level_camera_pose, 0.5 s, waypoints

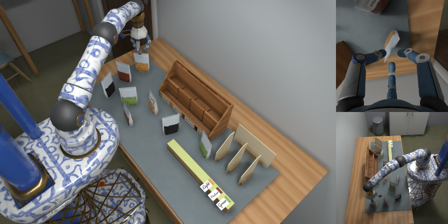R -155 911 1144, 0 100 -1, 11 1 99, 31, tips 0 -24 147, 20 11 146, -20 12 146. Base. Camera 1078, 0 79 61, 100 0 0
R461728536500600499511501599031t500500500i500500500m500500500 B500500500

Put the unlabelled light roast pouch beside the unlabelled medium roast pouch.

R461731536501600500511500599026t500504500i498498500m503499500
